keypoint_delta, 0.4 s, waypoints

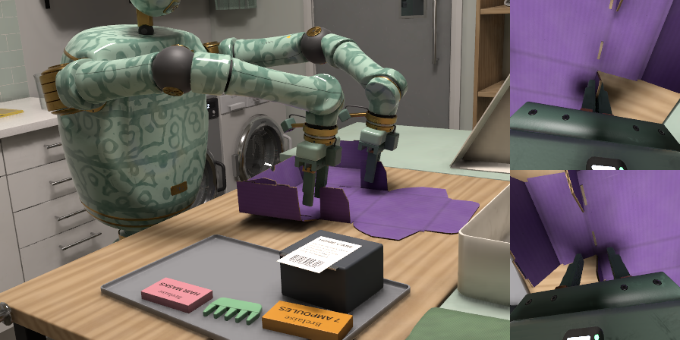R 97 409 1258, -12 99 6, 52 1 85, 44. L 244 425 1432, -16 98 10, 51 0 86, 2. Base. Camera 459, -2 26 96, 100 6 0

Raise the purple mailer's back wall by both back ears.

R500500500500500498499500499 L465494520552503466557503474 B500500500
